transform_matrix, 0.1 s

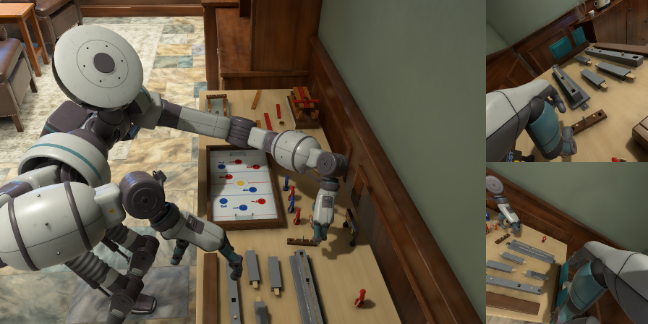R 543 -400 350, 0 0 -100, 100 0 0, 119, tips 21 -14 152, 30 130 154, 6 130 155. L 825 0 55, -7 -3 -100, -9 100 -2, 20, tips 24 -30 133, 25 -86 135, 9 -54 93. Base. Camera 711 -965 1127, -12 77 -63, 99 16 2
right matrix: 0.001 1.000 -0.001 0.543 1.000 -0.001 0.000 -0.400 0.000 -0.001 -1.000 0.350; gripper: 0.119; thumb: 0.021 -0.014 0.152; index: 0.030 0.130 0.154; middle: 0.006 0.130 0.155
left matrix: -0.993 -0.088 -0.074 0.825 -0.086 0.996 -0.031 0.000 0.077 -0.025 -0.997 0.055; gripper: 0.020; thumb: 0.024 -0.030 0.133; index: 0.025 -0.086 0.135; middle: 0.009 -0.054 0.093
base: 0.000 0.000 0.000

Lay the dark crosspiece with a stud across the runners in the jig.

right matrix: 0.000 1.000 0.000 0.543 1.000 0.000 0.000 -0.400 0.000 0.000 -1.000 0.350
left matrix: -0.993 -0.088 -0.073 0.820 -0.086 0.996 -0.031 0.000 0.076 -0.025 -0.997 0.047; gripper: 0.019; thumb: 0.024 -0.031 0.133
